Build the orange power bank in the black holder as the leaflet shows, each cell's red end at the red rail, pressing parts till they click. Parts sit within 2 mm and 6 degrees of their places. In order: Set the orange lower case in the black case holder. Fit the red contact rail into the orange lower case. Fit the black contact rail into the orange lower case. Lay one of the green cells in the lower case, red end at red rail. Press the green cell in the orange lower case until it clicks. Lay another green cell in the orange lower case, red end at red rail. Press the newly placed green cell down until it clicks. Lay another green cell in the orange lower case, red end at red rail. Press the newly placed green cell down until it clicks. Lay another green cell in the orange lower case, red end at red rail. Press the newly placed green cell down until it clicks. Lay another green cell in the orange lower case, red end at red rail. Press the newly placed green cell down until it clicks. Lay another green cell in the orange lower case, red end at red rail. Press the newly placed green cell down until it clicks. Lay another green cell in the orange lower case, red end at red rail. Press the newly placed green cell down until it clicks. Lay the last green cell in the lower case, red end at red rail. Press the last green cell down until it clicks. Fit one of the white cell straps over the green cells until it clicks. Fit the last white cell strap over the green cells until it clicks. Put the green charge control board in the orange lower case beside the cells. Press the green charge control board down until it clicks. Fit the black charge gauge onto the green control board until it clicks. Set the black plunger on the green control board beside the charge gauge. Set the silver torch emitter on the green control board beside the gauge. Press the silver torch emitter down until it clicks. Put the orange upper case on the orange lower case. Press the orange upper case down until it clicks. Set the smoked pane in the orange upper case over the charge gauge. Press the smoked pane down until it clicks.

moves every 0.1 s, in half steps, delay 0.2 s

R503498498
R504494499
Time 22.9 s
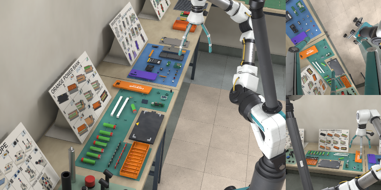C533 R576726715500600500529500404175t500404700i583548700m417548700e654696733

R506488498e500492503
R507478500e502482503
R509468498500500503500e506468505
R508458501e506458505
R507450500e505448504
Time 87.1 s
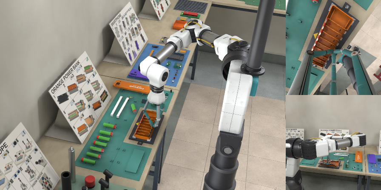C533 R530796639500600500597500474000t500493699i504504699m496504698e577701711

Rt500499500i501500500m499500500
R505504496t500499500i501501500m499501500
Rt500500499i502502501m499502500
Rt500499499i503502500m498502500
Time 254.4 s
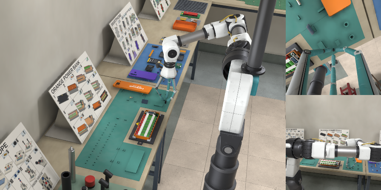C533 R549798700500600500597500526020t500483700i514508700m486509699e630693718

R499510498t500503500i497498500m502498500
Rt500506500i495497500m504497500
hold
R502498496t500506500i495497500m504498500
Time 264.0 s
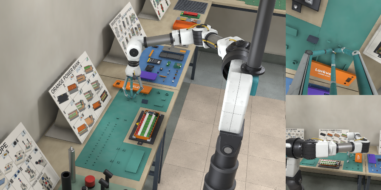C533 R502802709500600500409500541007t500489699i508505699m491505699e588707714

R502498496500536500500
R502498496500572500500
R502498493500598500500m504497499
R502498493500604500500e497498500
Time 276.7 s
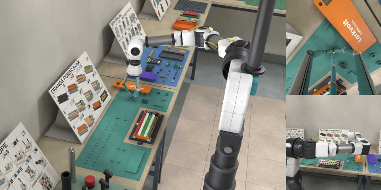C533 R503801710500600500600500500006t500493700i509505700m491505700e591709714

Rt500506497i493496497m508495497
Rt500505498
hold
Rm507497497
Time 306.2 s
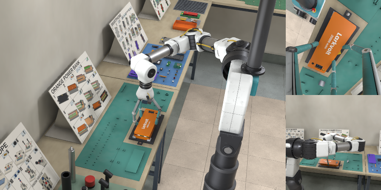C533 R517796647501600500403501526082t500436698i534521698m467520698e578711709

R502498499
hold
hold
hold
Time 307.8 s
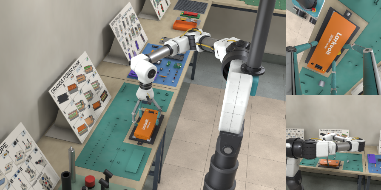C533 R518797647501600501403501526103t500428699i545526699m457526699e578711709

R505496496t500505500i502501500
Rt500505500
R505498496t500504500m499500500
R505498496t500504500
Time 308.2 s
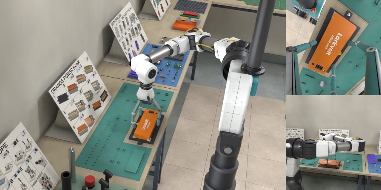C533 R518797647501600501403501526118t500430699i554532699m446532700e578711709

R505502496t500504500
R502508499500500503500t500505500
R500510500t500505500i495497500m504497500
Rt500509500i490494500m509495500
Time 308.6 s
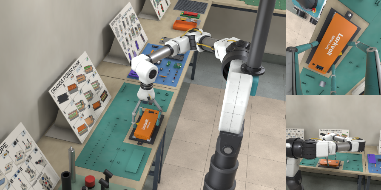C533 R518798647500600501403500526113t500436699i554531699m446531700e579711709

Rt500513500i489494500m510494500
Rt500500501i489494500m510494499
Ri490493500m510494499
Rt500499500i490493500m498500500
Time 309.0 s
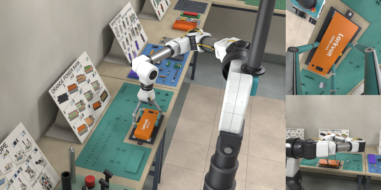C533 R518798647500600500403500526097t500439699i544527699m455527700e579711709

Rt500499500i490493500
Ri490493500
Ri491492500
Ri491491500
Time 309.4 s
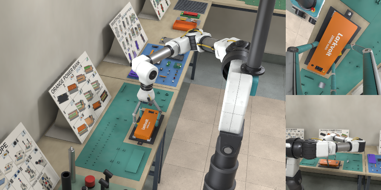C533 R518798647500600500403499526095t500436700i536524700m453527700e579711709

Rt500499500i490491499
Ri490491499
Ri490491499
Ri490490499
Rt500507500i492492497m509495499
Rt500514500i484487495m517490498
Rt500519500i478483493m522488497
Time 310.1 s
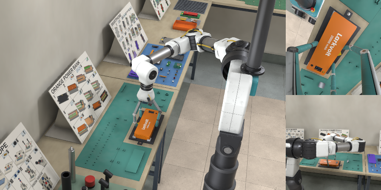C533 R518798647499600500403499526091t500435700i531523701m455525699e579711709

Ri480482494m515490498
Rt500521499i479481494m516488497
hold
Rt500521499i482481494
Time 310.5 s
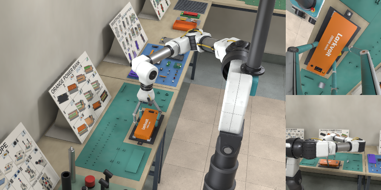C533 R518798647499600500403499526077t500437699i524523699m468523698e579711709

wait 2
Rt500520499i485485495m508489498
Rt500516500i499493499m499495500
Rt500512500i514502500m489500501
Rt500510500i520505500m486502501
Rt500512500i521505500m485502501
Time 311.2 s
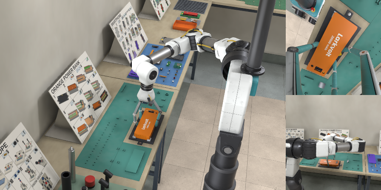C533 R518798647500600500403499526079t500439699i525525699m468525698e579711709

Rt500512500i516501500m489499500
Rt500506501i516501500m487502500
Rt500499501i513503500m483504500
R500498500t500496501i511504500m483505500
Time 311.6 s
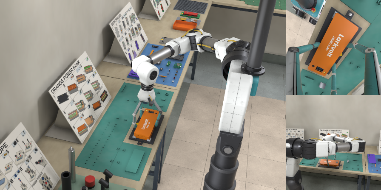C533 R519798646500600500403500526103t500441699i550530699m451529699e579711709

R500498500t500496500i503502500m495503500
Ri498500500m504501500
Rt500498499m507499500
hold
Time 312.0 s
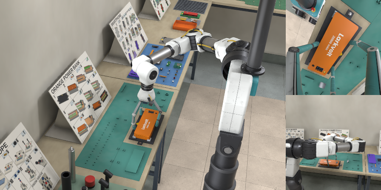C533 R519798647500600500403500526120t500437700i558533699m439533699e580711709

Rt500499500
hold
hold
R502496496
hold
R505496496
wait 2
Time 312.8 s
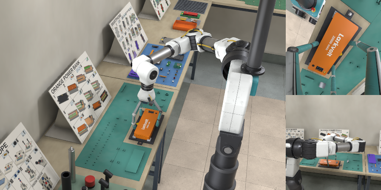C533 R519798647500600500403500526117t500435700i557532699m443532699e580711709

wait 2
R502490496
R502480496
R500472497
R505470496
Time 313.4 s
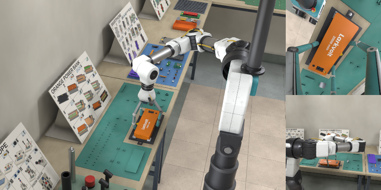C533 R519798647500600500403500526117t500435700i557532699m443532699e580711710

R522476493
R545484486
R561492481
R563500480e528490511
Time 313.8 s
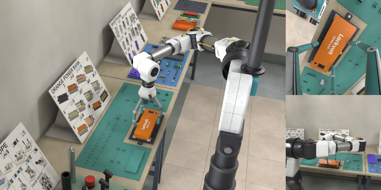C533 R521793646500600500403499526117t500435700i557532699m443532699e581709711

R544506485e522494509
R521510492
hold
hold
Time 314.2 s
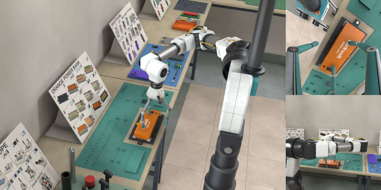C533 R530794644499600501403499526117t500435700i557532699m443532699e585709712

hold
R503508498
R503514498i499500501
R505520496
R506526498m501500501
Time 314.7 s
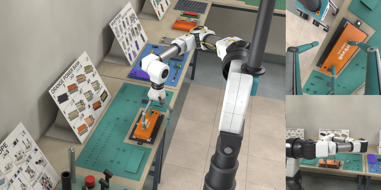C533 R530794643499600500403499526117t500435700i557532699m443532699e585709712

R504528499
R504528499
Rm502500502
Ri500500502m503500502
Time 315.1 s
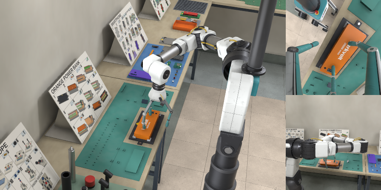C533 R530795643497600501403497526118t500435700i556533699m442533698e586709712

R503516500
R501506502m504500502
R501498502i501499502
R500492500i500499502m504499502
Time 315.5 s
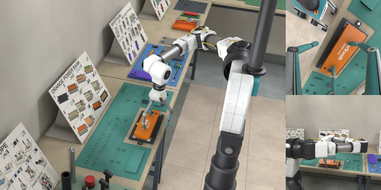C533 R531795643496600501404496526118t500435700i556533699m442533699e586709712

R500496497
R500502497
R500504497i498499500
Rm501500500
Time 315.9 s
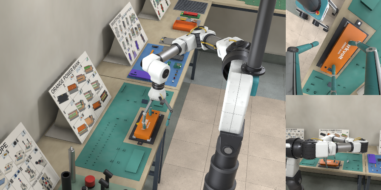C533 R530794644499600500403499526117t500435700i557533701m445532701e585709712

hold
Ri498500500
Ri498500499m500500499
hold
R499498508500510497500
R495484526500526500500
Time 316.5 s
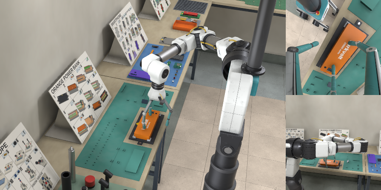C533 R530794644499600500403499526117t500435700i557532700m445532700e585709712

R489480558500552500500t500505500i494497500m505497500
R482480592500578500500t500510500i491495500m509494500
R476490618500600500500t500511500i489494500m510494500
R472494632500612500500t500511500i489494500m510494500
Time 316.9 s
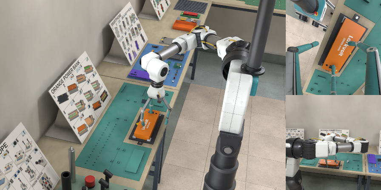C533 R529792650499600500410499544109t500439700i553530699m448530699e590707714

R471498637501614502500t500512500i489494500m511494500
R471496637501614502500t500512500i490494500m510494500
R473498631501608502500t500512500i490494500m510494500
R475500616501598502500t500512500i490494500m510494500
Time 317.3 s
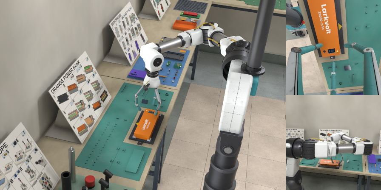C533 R524792673500600500456500590076t500455700i538523699m462522699e600704717

R482510592501580502500t500506499i493496499m507496499e515490504
R487520562501560502500t500520495i476486493m524486493
R494520535501540502500t500502500i499499500m502499500
R498512514t500511498i488493497m512493497
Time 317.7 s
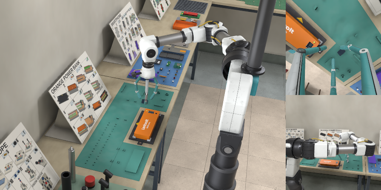C533 R520793693500600500512500599049t500468699i526515698m474515699e603702717

R500504503t500492502i511506503m489506503
Ri508504502m492505502
Rt500492502
hold
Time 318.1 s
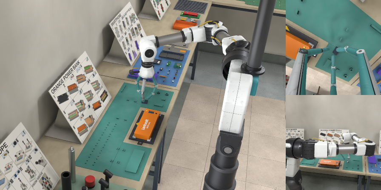C533 R519795696500600500525500597036t500474698i521512698m479512698e603703717

hold
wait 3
R500512497500502500500
R502524499499502498500
R503532498
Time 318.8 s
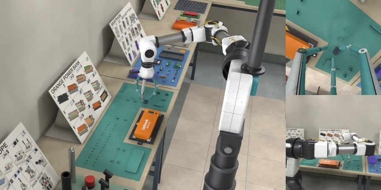C533 R519796696500600500524500597048t500469700i526515699m474515699e603703717

R503528498
R502520496
R500512497t500503500i498499500m502499500
Rt500505500i496498500m504498500
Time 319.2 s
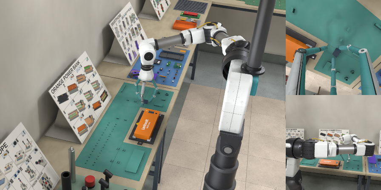C533 R519801696500600500525500597048t500469700i526515699m474515699e602705717

Rt500505500
Ri497498500m503498500
Rt500503499i497498499m503498499
hold
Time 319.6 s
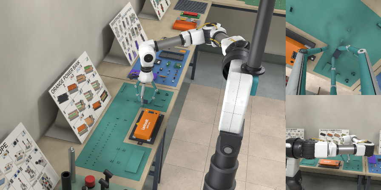C533 R519802696500600500525500597039t500475699i523513699m477513699e602705717

Rt500502500i497499500m503498500
Rt500501500m503499500
hold
Rt500498500i499501500m501501500
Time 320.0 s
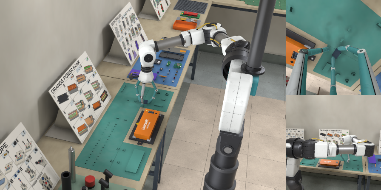C533 R519802696500600500525500597036t500477699i522512699m478512699e602705717

Rt500498501i498501500
hold
Rm502500500
R502498496
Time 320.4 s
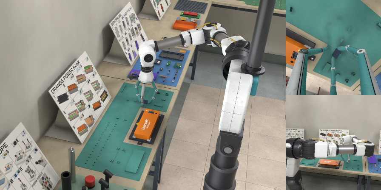C533 R519802696500600500525500597038t500476699i522513700m478512699e602705717

R500496493i497500500
R500494487m503500500
R497494480i497499500
R495496474
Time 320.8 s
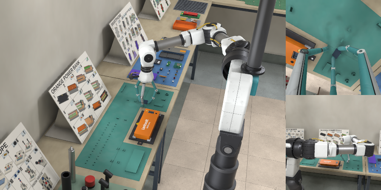C533 R519802696500600500525500597038t500476700i522513700m478513700e602705717

R492498473i497499499
R493500478i496499499m504499499
hold
R500500493t500496500i500501499m500501499
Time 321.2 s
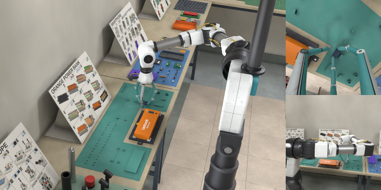C533 R518802692500600500525500597037t500476700i522513700m478513700e600706716

Rt500494500i502502499m498503499
Ri503502499m498503499
Ri503502500m498502500
R503494498m498500500
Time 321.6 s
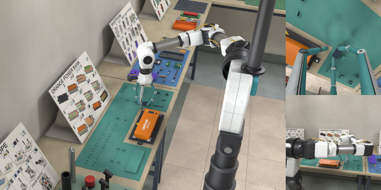C533 R517802691500600500525500597043t500471700i523514699m477515699e599706716

R503488498
R504478505t500505500i497498501m503497501
R507466520t500504499i497498499m503498499
R510464530t500501500i500499500m500499500
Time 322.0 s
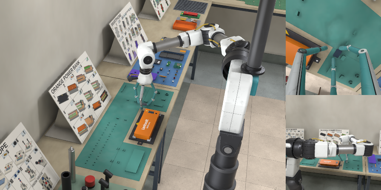C533 R518802691500600500525500597047t500470700i525515699m475515699e600706716

R508474524t500501500i499499500m501499500
Rt500503500i497498500m504498500
Rt500501500i500500501m500501500
R500496497i499500500m500501500
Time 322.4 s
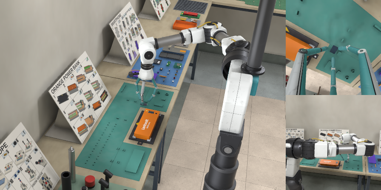C533 R519797695500600500525500597040t500474700i523513699m477513699e603704717

Rt500499500m499500500
hold
hold
hold
hold
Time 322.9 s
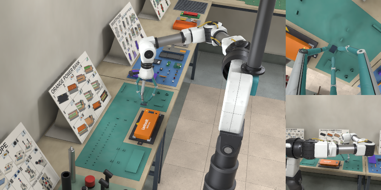C533 R519797695500600500525500597038t500474699i522513699m478513699e602703717

hold
R503510500
R502522503501498502500
R502528503
R501522502
R502516499
R500512497t500503500i498499500m502499500
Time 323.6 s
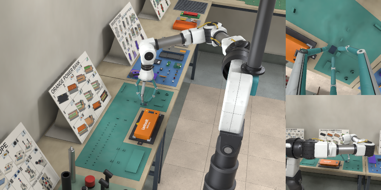C533 R519800696500600500525500597038t500474699i522513699m478513699e602705717

Rt500508500i493496500m507496500
Rt500511500i491494500m510495500
Rt500503499i497498499m504498499
Rt500505498i493495497m508495497
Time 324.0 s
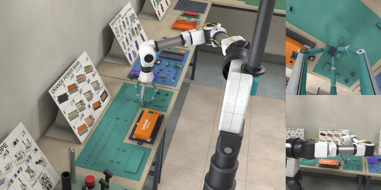C533 R519802696500600500525500597029t500480700i517511699m480511699e602705717

Ri492495497m508495497
Rt500506499m508495498
Ri494496498m508495498
Rt500505499i493495498m509495498
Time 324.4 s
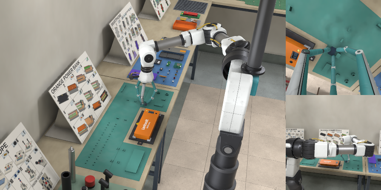C533 R519802696500600500525500597022t500483698i514509698m484509698e602705717

Rt500505498i491494497m510494497
Rt500506498i490493496m511493496
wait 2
R502498496
R502496496
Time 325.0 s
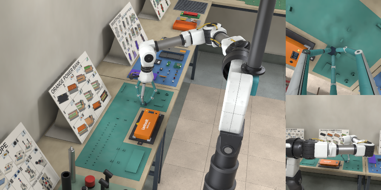C533 R519802696500600500524500597020t500485698i514509698m484509698e602705717

R502492496
R503486498
R503470498
R504454492
R508440471500502500500
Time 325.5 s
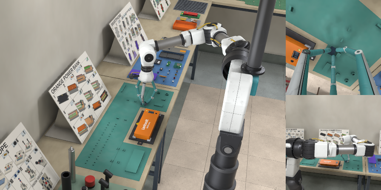C533 R519801696500600500524500597020t500484698i514508698m484509698e603705717

R516436448
R526450418
R531472399
R535490393499502498500
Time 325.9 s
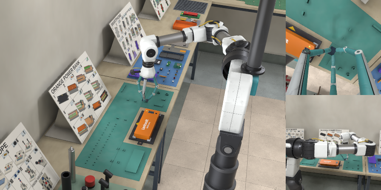C533 R521791689499600500525500597020t500484698i514508698m484509698e604702717

R531498401
R525502421
R520504440
R511504464
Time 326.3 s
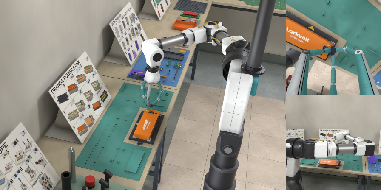C533 R526790672500600500526500597020t500484698i514508698m484509698e602704717

R505502484
hold
hold
hold
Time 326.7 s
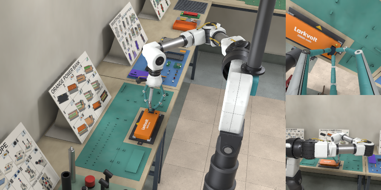C533 R528791668500600500526500597020t500484698i514508698m484509698e601705717

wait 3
R500504497501504504500
R500512497500508507500
R502514499500508507500
R502512499
R502508499
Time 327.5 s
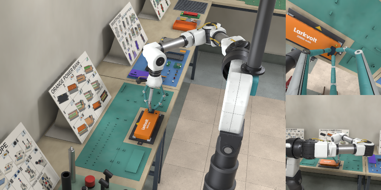C533 R527792668498600500529501596020t500484698i514508698m484509698e602705717

R500506497t500507498i489494496m512493496
Rt500503499i493496498m508496498
Rt500497501i501500500m501500500
Rt500493501i506503501m496502501
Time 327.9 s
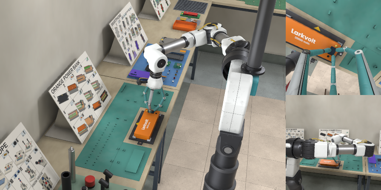C533 R527794668496600500530501595020t500484698i514508698m484509699e602705717

Rt500492502i507504501m495503501
Rt500492501m494504501
Rt500498500i502501500
Rm496503501
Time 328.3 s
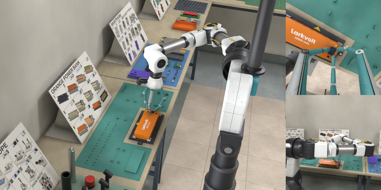C533 R527794668496600500530501595031t500477700i520511699m482510699e602705717

Rm496503501
Rt500501500
hold
hold
R500492497500500497500e496492501
